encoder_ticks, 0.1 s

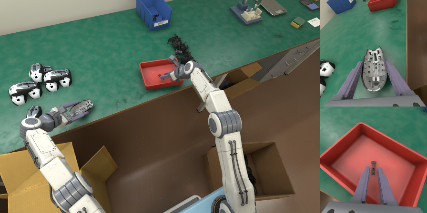R joints 12 55 52 29 42 131, 997 -255 31, 58 21 -79, 34 -94 0, 20. L joints 18 70 32 56 72 67, 976 208 28, 42 -69 -59, -91 -31 -29, 57. Torso joints 474. Camera 481 111 833, 38 -28 -88, -44 -89 10
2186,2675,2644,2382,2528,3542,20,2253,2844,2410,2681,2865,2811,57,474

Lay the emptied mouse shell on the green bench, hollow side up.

2186,2674,2642,2379,2532,3545,20,2253,2844,2410,2681,2865,2811,48,474
